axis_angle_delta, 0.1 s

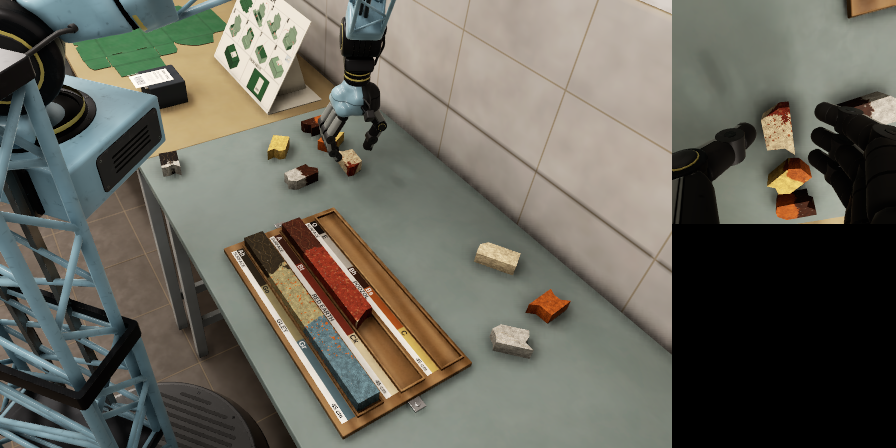R 679 -272 87, 0 1 -100, -56 83 1, 62, tips 0 -44 176, 30 41 178, 0 41 178, -30 41 178. Base. Camera -418 -575 889, 70 21 -69, 33 -94 4

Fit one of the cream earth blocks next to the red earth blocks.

position: 2.3 0.7 -0.3; rotation: 0.00 -0.06 1.00 8.4; gripper: 6.3; thumb: 0.0 -0.1 0.0; index: 0.0 0.0 0.0; middle: 0.0 0.0 0.0; ring: 0.0 0.1 0.0
base: 0.0 0.0 0.0
